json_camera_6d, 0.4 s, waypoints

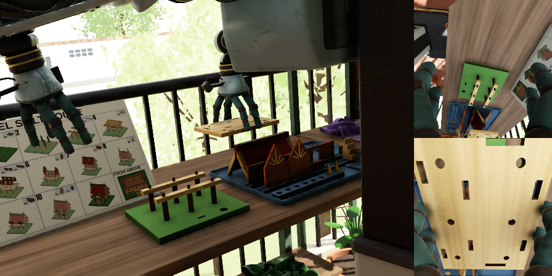R 80 -38 1091, 12 97 22, -53 -13 84, 112, tips 18 -72 127, 19 74 126, -19 74 126, -19 -73 127. L -272 1 738, 25 90 37, -73 -8 68, 112, tips 19 66 131, 19 -66 131, -19 -66 131, -19 66 131. Base. Camera 398, -11 -97 -23
{"right": {"position": [0.080, -0.038, 1.091], "rotation": [-0.840, 0.215, -0.497, -0.529, -0.126, 0.839], "gripper": 0.112, "thumb": [0.018, -0.072, 0.127], "index": [0.019, 0.074, 0.126], "middle": [-0.019, 0.074, 0.126], "ring": [-0.019, -0.073, 0.127]}, "left": {"position": [-0.272, 0.001, 0.738], "rotation": [-0.637, 0.438, -0.634, -0.731, -0.082, 0.678], "gripper": 0.112, "thumb": [0.019, 0.066, 0.131], "index": [0.019, -0.066, 0.131], "middle": [-0.019, -0.066, 0.131], "ring": [-0.019, 0.066, 0.131]}, "base": [0.000, 0.000, 0.000]}

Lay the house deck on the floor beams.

{"right": {"position": [0.000, -0.006, 1.021], "rotation": [-0.840, 0.209, -0.500, -0.530, -0.125, 0.838], "gripper": 0.112, "thumb": [0.018, -0.056, 0.133], "index": [0.019, 0.047, 0.134], "middle": [-0.019, 0.047, 0.134], "ring": [-0.019, -0.047, 0.135]}, "left": {"position": [-0.272, 0.001, 0.738], "rotation": [-0.637, 0.439, -0.634, -0.731, -0.083, 0.677], "gripper": 0.111, "thumb": [0.019, 0.066, 0.131], "index": [0.019, -0.066, 0.131], "middle": [-0.019, -0.066, 0.131], "ring": [-0.019, 0.066, 0.131]}, "base": [0.000, 0.000, 0.000]}
